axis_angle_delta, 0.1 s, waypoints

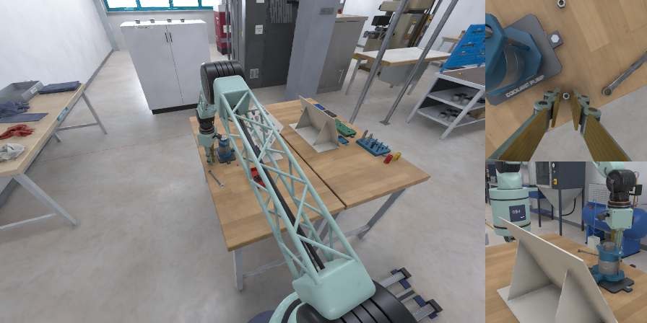R 1017 62 24, 0 0 -100, -82 58 0, 22. Camera 59 182 858, 70 -25 -66, -34 -94 0

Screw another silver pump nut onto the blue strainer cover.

position: 0.0 0.0 -0.2; rotation: 0.03 -0.43 0.90 0.5
